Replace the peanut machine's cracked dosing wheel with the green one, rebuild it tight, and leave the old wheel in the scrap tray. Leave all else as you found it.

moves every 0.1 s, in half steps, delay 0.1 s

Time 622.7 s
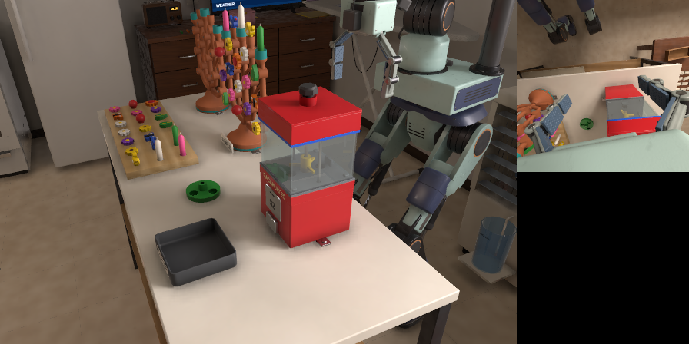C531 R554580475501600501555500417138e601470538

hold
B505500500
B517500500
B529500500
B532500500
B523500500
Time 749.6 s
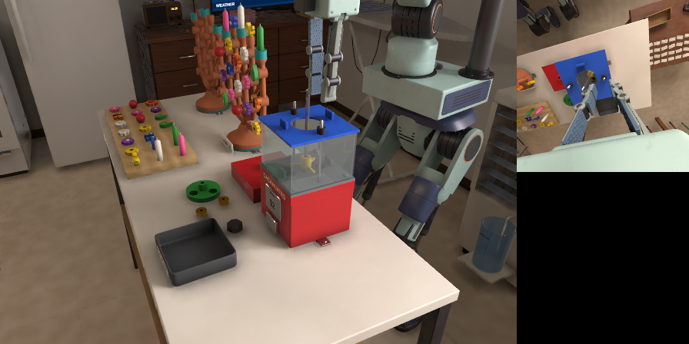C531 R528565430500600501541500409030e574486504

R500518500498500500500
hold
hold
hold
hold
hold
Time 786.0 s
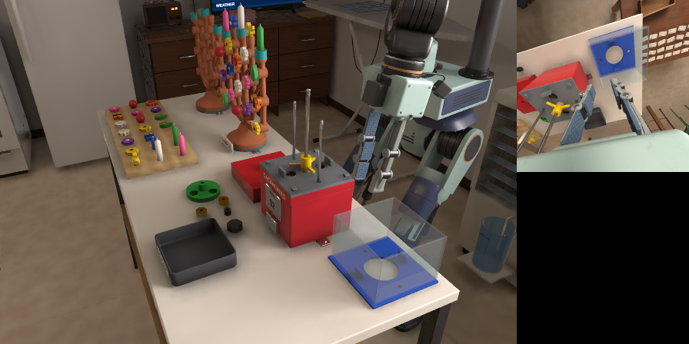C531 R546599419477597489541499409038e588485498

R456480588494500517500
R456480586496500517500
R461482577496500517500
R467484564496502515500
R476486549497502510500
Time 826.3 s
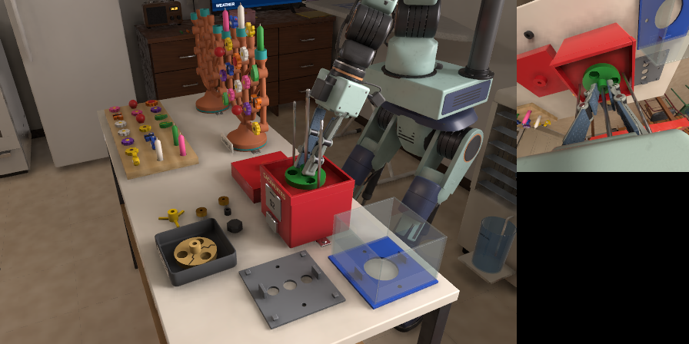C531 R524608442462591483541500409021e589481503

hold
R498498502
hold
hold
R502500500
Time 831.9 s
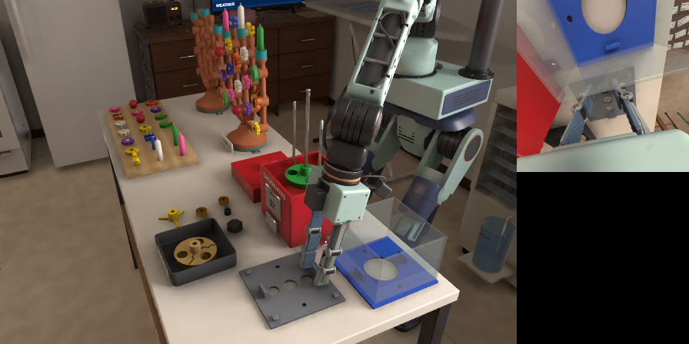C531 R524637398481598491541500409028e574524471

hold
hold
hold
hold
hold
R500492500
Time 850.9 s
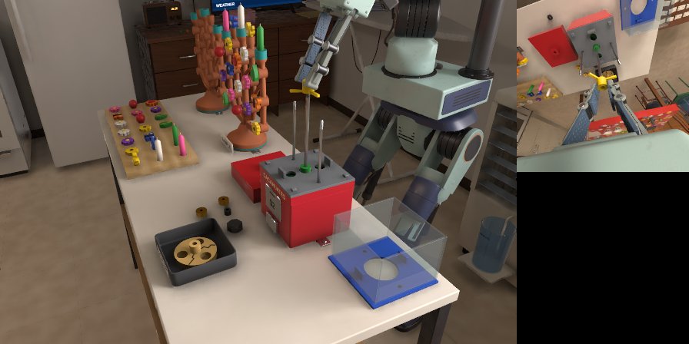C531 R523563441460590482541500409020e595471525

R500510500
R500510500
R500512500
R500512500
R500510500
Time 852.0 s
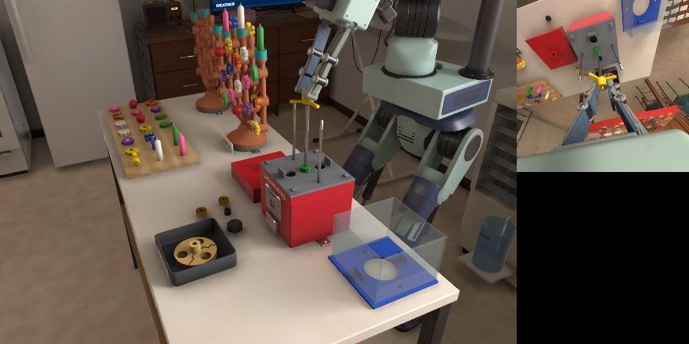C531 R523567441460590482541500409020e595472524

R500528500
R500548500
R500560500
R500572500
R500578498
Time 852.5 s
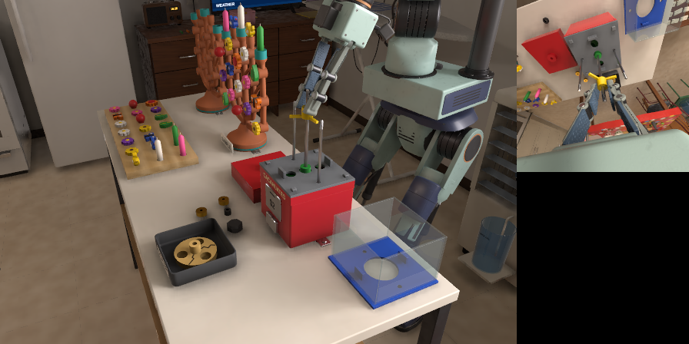C531 R523579441460590482541500409020e593474518

R500576498
R500570500
R500556500
R500546500
R502532498
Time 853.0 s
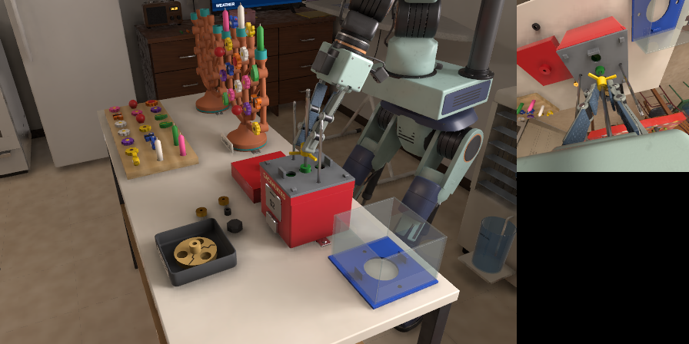C531 R523597442460590482541500409020e591478508

R500522498
R500516500
R500512500
hold
hold
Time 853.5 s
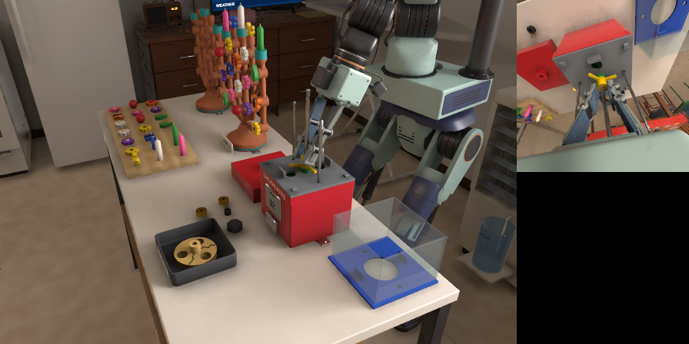C531 R523602442460590482541500409020e591479506

R500502498
R500500500500500500517
hold
R500498500
hold
hold
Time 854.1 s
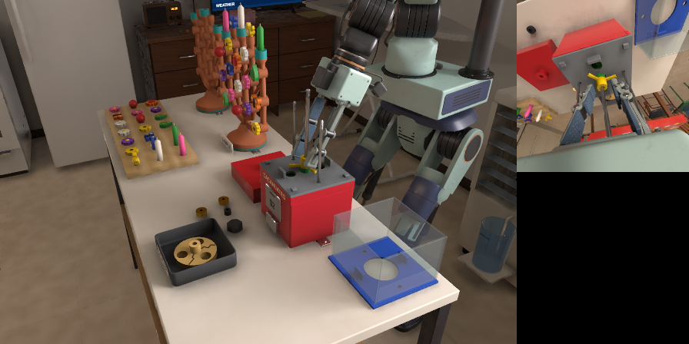C531 R523602441460590482541500409038e591479506

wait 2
R504496502
R511488505
R519480510
R525472511
R530468515
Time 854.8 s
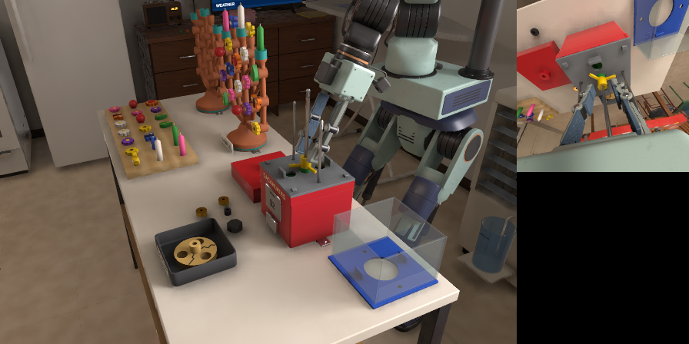C531 R526598443460590482541500409038e593477510

R532468512500500498492
R532480500502500496500
R530496482504500496500
R531512458505500491500
R535522440507500487500
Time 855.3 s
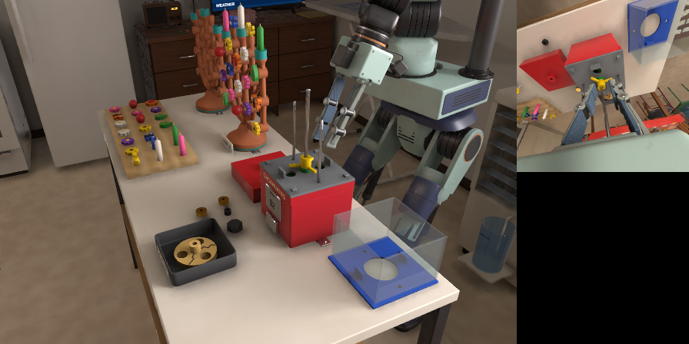C531 R535593442462591483541500409030e596476512

R538528427506500485500
R543530417508500483500
R542530415508500483500
R544530414506500483500
R546528414506500481500
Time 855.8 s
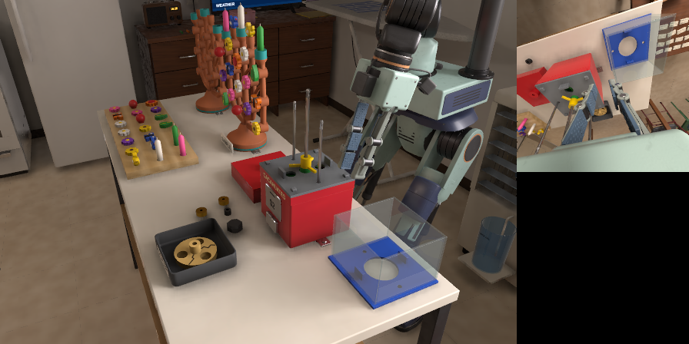C531 R546601420476597490541501409030e591487494

R544526414506498481500
R542524415506498483500
R543520417506500483500
R541520423506500483500
R534516432504500485500
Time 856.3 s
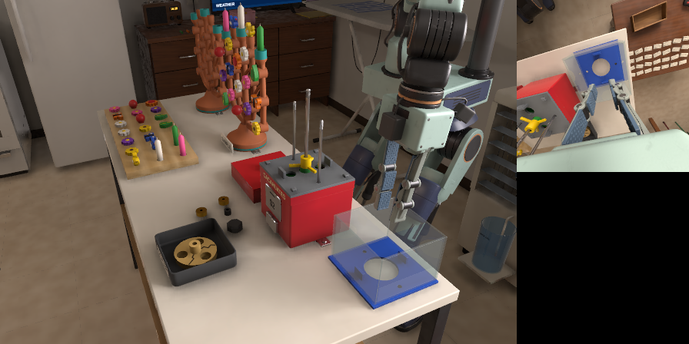C531 R558608397493600498541501409030e586508476

R524512449501500490500
R516508466499500494500
R508504483
hold
hold
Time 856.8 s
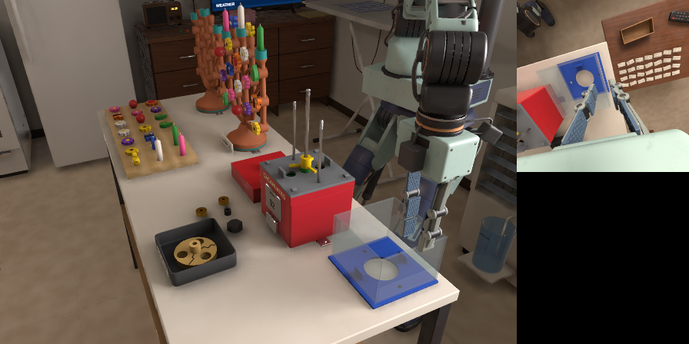C531 R563611387500600500541500409030e584518470

hold
hold
R500508500
R500518498
R500532498
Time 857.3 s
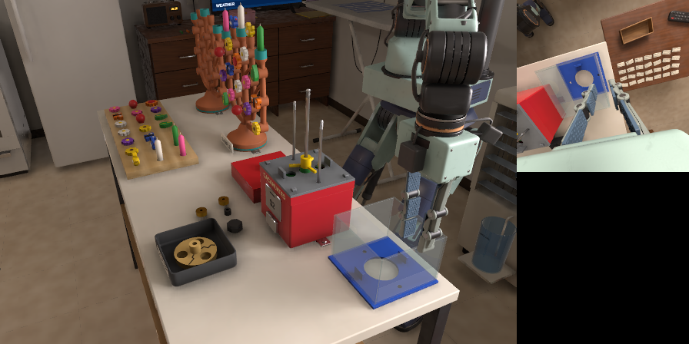C531 R563612387500600500541500409030e584519470

R500538500
R500538500
R500532500
R500524500
R500516500
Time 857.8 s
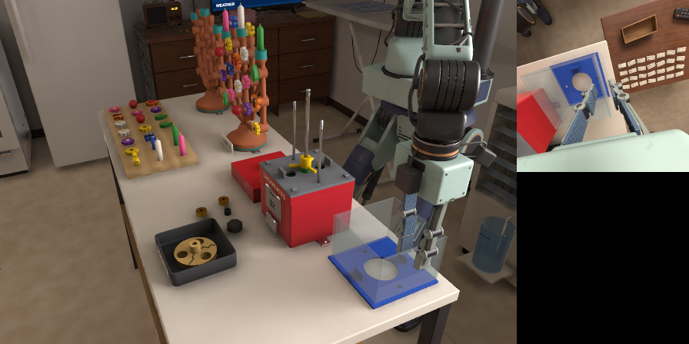C531 R563621387500600500541500409030e584522468

R500510500
hold
hold
R500500500502500500470
hold
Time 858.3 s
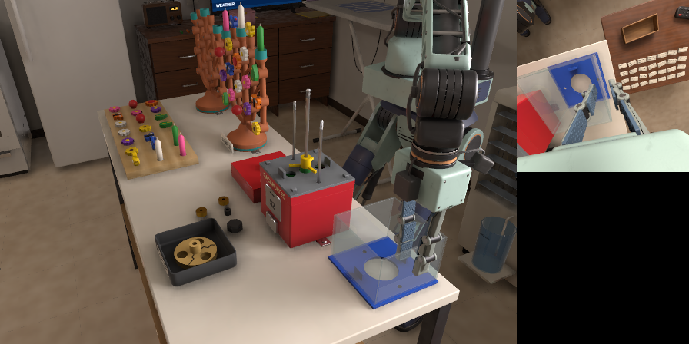C531 R563623387500600500541500409030e584523468

hold
hold
hold
hold
hold
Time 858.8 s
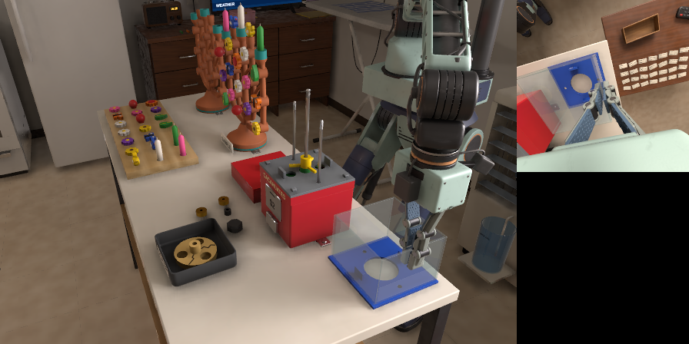C531 R563623387500600501541501409003e584524468

hold
R500490500
R500480500
R500462500
R498446500500500500500
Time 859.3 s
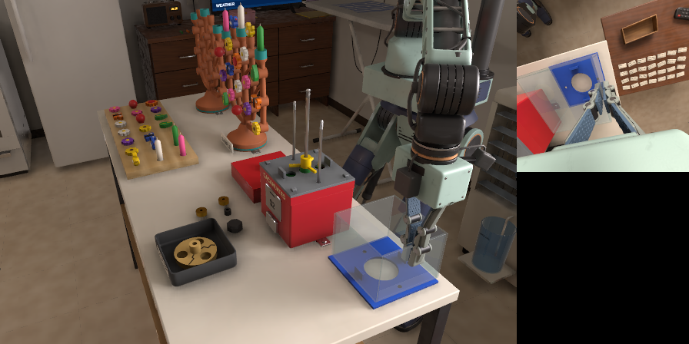C531 R563619387500600500541500409003e584522468

R500426500
R500418502
R499410506502496500500
R495406513502492500500
R492398519500488500500
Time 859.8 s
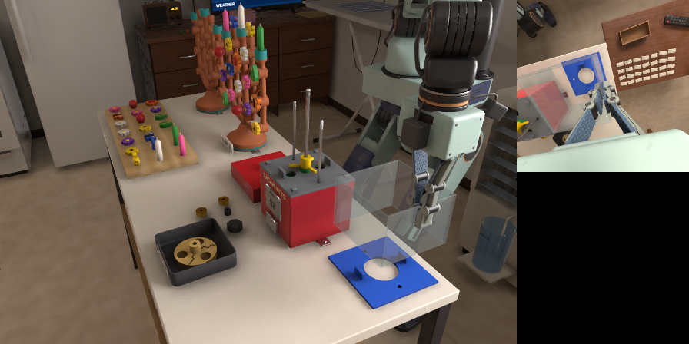C531 R562596388500600500544500410003e584513473

R491394523500482502500
R490394531502478502500
R488396536502474500500
R481396544502468500500
R478402553502464500500
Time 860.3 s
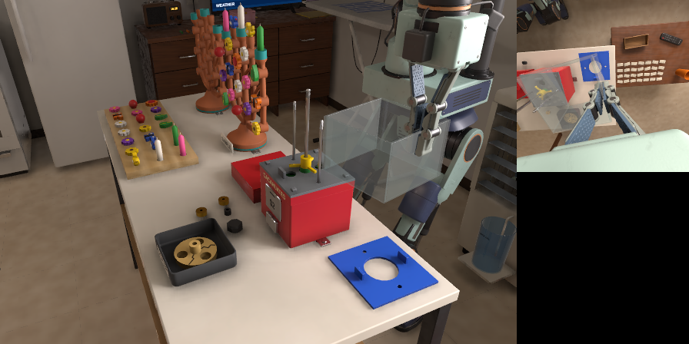C531 R558567397500600500563500422003e583501482

R477412559502458500500
R475420563502454502500
R472428568502450502500
R472440570502448502500
R470452572502448502500
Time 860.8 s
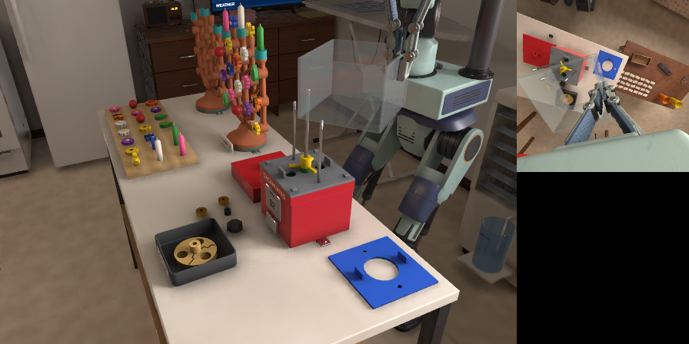C531 R551547414500600500591500458003e581488497

R472462574502448502500
R472472572502448502500
R470478572502446502500
R470486572502448502500
R472494570502448502500
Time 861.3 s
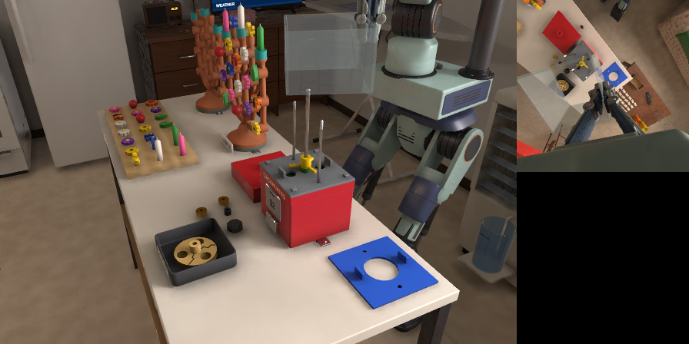C531 R544540434500600500600500506003e581478514

R473502564502452502500
R476510553500460502500
R485524540500470502500
R489538527502480502500
R493558513502490502500
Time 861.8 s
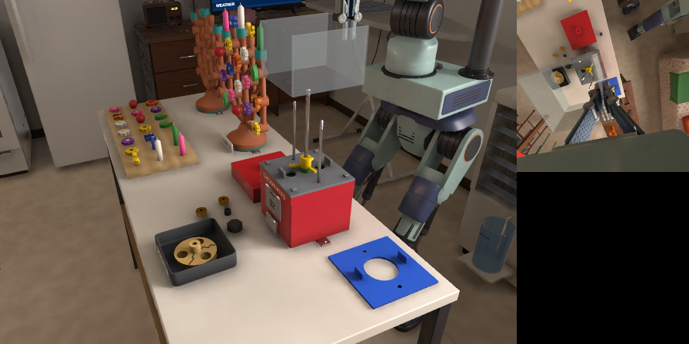C531 R538545447500600500592500540003e583474523

R496576502
R500586500
R500592500
R500596500
R498592498
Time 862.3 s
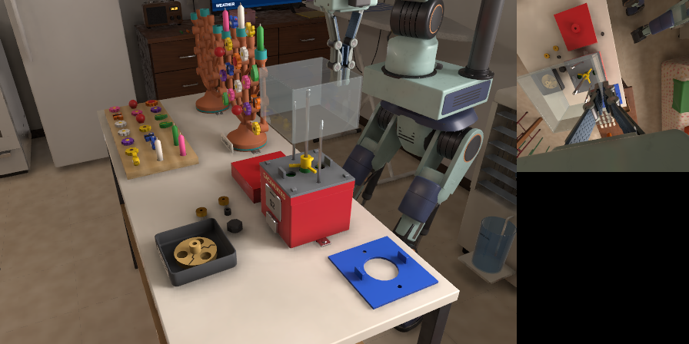C531 R538570448500600501591499541003e581475521

R500584500
R500574500
R500554500
R500534500
R500514500
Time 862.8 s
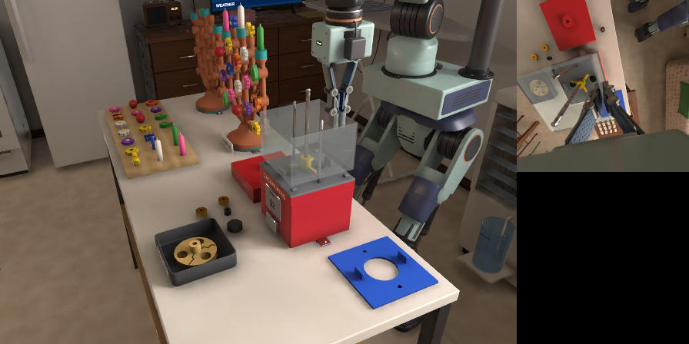C531 R538588448500600501591500541003e577478516

R500502500
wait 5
R500498502
R500500504
R498502504
R498504502
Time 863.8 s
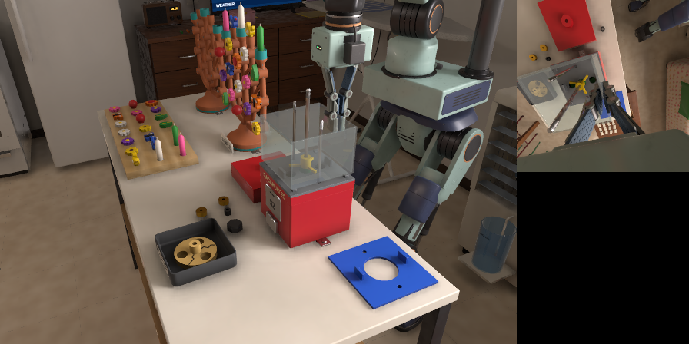C531 R538588448500600501591500541003e577478516

R500508500
R500508500
R500508500
R500508500
R500506500
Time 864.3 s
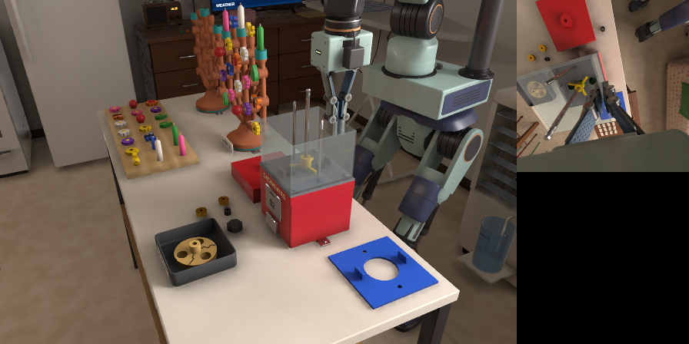C531 R538591448500600500591500541003e576479516

R500504500
R500504500500500500500
R500498500
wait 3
R500500500
hold
R500500500500500500524
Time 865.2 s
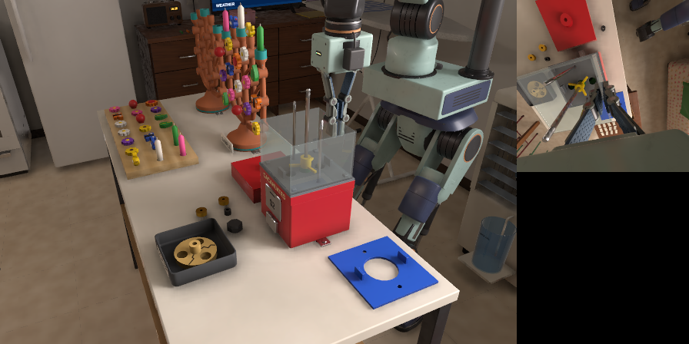C531 R538591448500600500591500541003e576478516

hold
R500498500
hold
R500494500
R500486500
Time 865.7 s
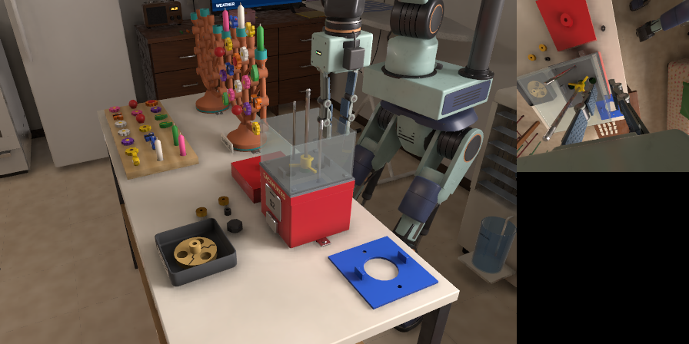C531 R538590448500600500591500541030e576478516

R500472500
R500456500
R502436502
R502422502
R500420500
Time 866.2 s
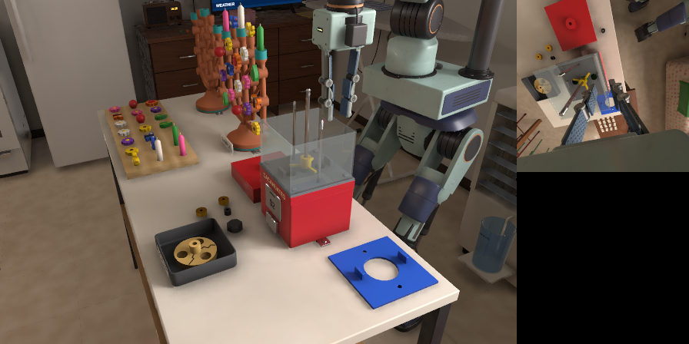C531 R538576448499600500591501541030e580476520

R498424500
R502440496502500498540
R508466485500500498540
R512494468500500500540
R519516456500500500540
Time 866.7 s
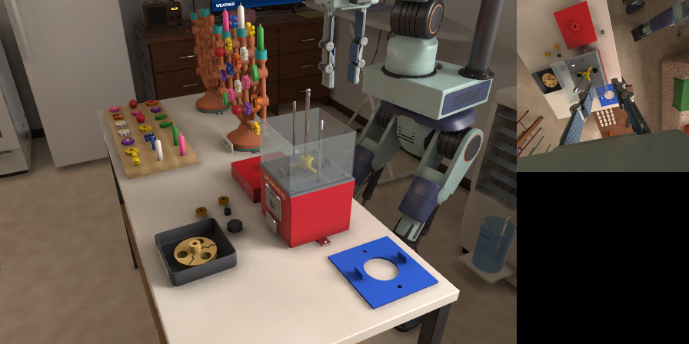C531 R539563445500600500591500541055e581475521

R521536441500500500540
R526552433500500500540
R530562428500500500538
R530570426
R528580426
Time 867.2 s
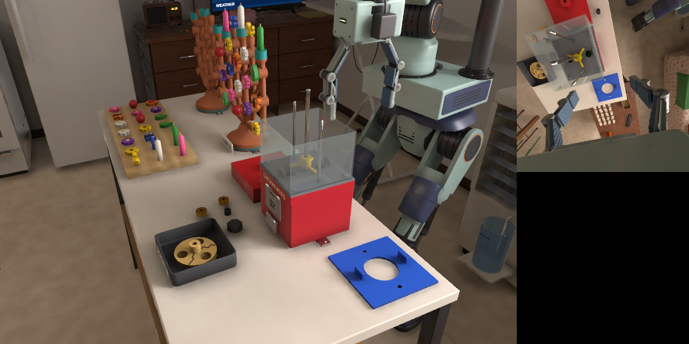C531 R546578427500600501591500541122e576483506

R526586431
R525590437
R522592443
R518596450
R515596456
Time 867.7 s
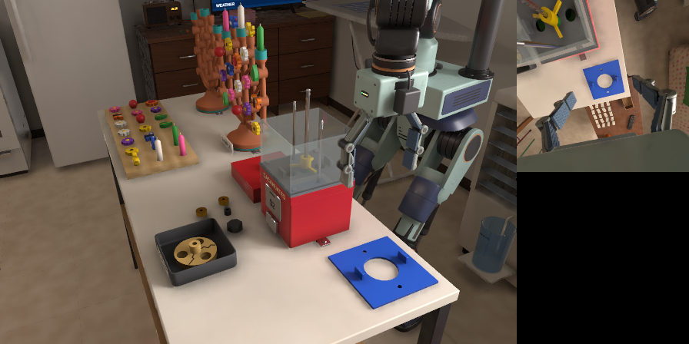C531 R553603410500600501591500541121e574498488

R514592464
R513590470
R507584477
R504572483
R503560490
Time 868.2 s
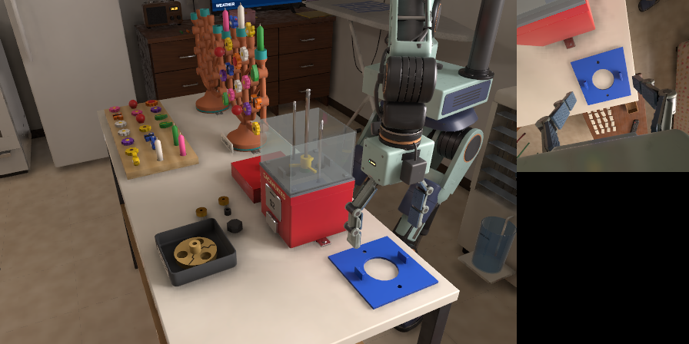C531 R556626403500600501591500541121e572513477

R502544496
R500524500
R500510502
hold
hold
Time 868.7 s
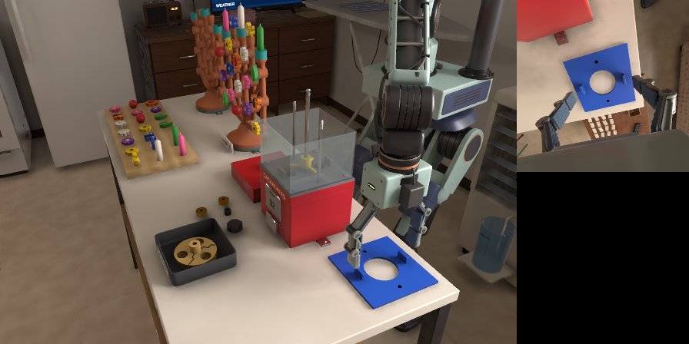C531 R556633402500600500591500541121e572516475

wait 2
R500508500
R498516498
R498522498500498500500
R500524500
R500522500
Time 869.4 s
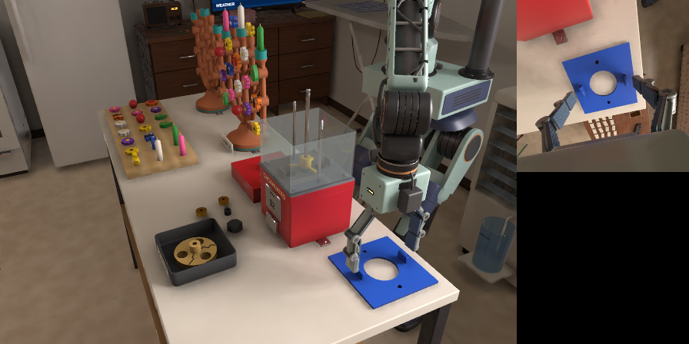C531 R556636402500600500591500542121e571519474

R500516500
R500508500
R500504500
hold
R500500500500500500472
